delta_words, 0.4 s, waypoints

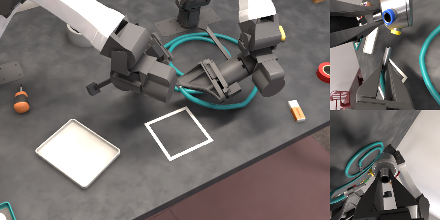R -11 692 728, 34 39 85, -63 -57 52, 19. L 77 718 689, -83 46 -32, 27 83 49, 12. Camera 800, 4 77 64, 100 -6 0

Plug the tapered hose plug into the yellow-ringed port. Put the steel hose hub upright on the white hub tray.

R tipaway 0 close 10 L left 5 down 3 tipnear 1 close 10
